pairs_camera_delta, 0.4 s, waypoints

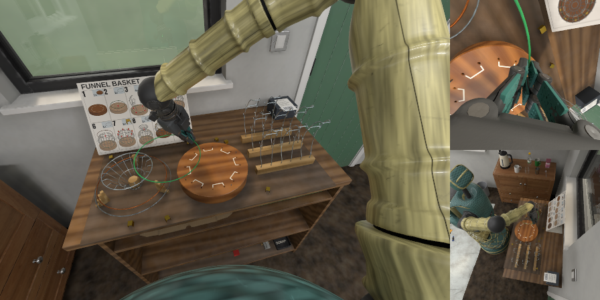R -141 -48 713, 19 44 88, 48 -82 31, 4. Base. Head -9 44. Camera 1458, 0 -71 -70

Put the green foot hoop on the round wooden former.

position x=+138 y=-14 z=+24 rotation rx=-0.4 ry=+0.7 rz=-0.3 grip=-3 | base forward=+0 left=+0 turn_left=+0.0
